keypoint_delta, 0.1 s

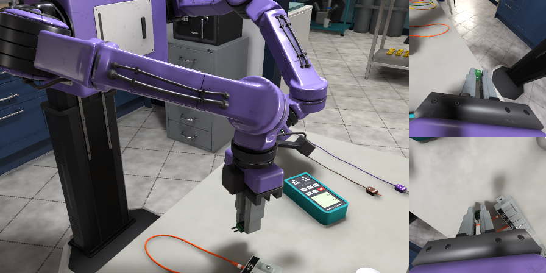R 76 410 463, 0 100 0, 46 0 -89, 15. L 69 409 679, -76 59 -26, -32 0 95, 15. Camera 1267, 0 47 88, 100 0 0

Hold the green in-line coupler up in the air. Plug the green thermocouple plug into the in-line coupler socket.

R492488503515500490484500512 L494484491515499449512499480
